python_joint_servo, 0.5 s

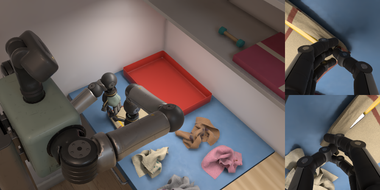R joints 84 5 -111 93 -68 -7 136, 435 24 49, -1 0 -100, 75 67 0, 0, tips 0 0 142, 23 -6 142, 0 15 149, -23 -6 142. L joints 0 -6 5 114 -16 -113 -50, 444 219 45, 1 0 -100, -49 87 -1, 0, tips 0 9 145, 23 1 145, 0 -6 149, -23 2 145. Torso joints 800. Base. Camera -92 -763 1349, 41 55 -73, 81 -59 1
right.servo_j([1.465, 0.091, -1.943, 1.628, -1.191, -0.121, 2.373])
right.gripper.move(0.000)
right.move_thumb(0.000, 0.000, 0.142)
right.move_index(0.023, -0.006, 0.142)
right.move_middle(0.000, 0.015, 0.149)
right.move_ring(-0.023, -0.006, 0.142)
left.servo_j([-0.007, -0.113, 0.086, 1.982, -0.288, -1.966, -0.881])
left.gripper.move(0.000)
left.move_thumb(0.000, 0.009, 0.145)
left.move_index(0.023, 0.001, 0.145)
left.move_middle(0.000, -0.006, 0.149)
left.move_ring(-0.023, 0.002, 0.145)
torso.move(0.800)
base.move(0.000, 0.000, 0.000)

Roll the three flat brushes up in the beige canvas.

right.servo_j([1.461, 0.087, -1.948, 1.573, -1.181, -0.105, 2.326])
right.gripper.move(0.001)
right.move_thumb(0.000, 0.014, 0.133)
right.move_middle(0.000, -0.005, 0.141)
left.servo_j([0.040, -0.103, 0.080, 1.928, -0.285, -1.967, -0.871])
left.move_thumb(0.000, 0.003, 0.142)
left.move_index(0.023, 0.002, 0.145)
left.move_middle(0.000, 0.003, 0.145)
